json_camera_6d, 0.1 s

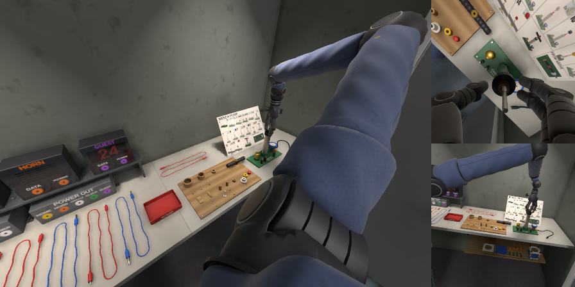R 356 -86 1015, 1 83 56, 14 -55 82, 59, tips 0 -42 176, 15 41 178, -15 40 178. Base. Head -57 33. Camera 700, 0 -83 -55
{"arm": {"position": [0.356, -0.086, 1.015], "rotation": [-0.990, -0.074, 0.121, 0.141, -0.554, 0.820], "gripper": 0.059, "thumb": [0.000, -0.042, 0.176], "index": [0.015, 0.041, 0.178], "middle": [-0.015, 0.040, 0.178]}, "base": [0.000, 0.000, 0.000], "head": [-1.001, 0.579]}

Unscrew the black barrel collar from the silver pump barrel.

{"arm": {"position": [0.356, -0.062, 1.031], "rotation": [-0.990, -0.074, 0.121, 0.142, -0.557, 0.818], "gripper": 0.060, "thumb": [0.000, -0.042, 0.176], "index": [0.015, 0.041, 0.178], "middle": [-0.015, 0.040, 0.178]}, "base": [0.000, 0.000, 0.000], "head": [-1.001, 0.579]}
